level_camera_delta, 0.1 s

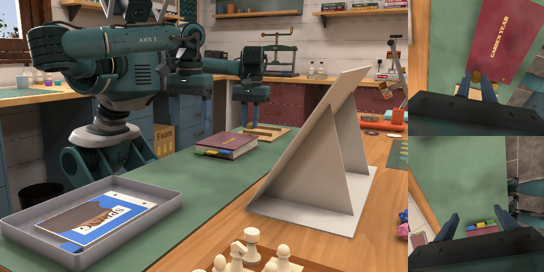R -35 169 841, 0 100 1, -86 0 51, 80. L 147 216 1062, 0 100 0, -88 0 47, 23. Base. Camera 291, 0 23 97, 100 -1 0

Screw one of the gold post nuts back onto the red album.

R500500500 L500515498501500499492
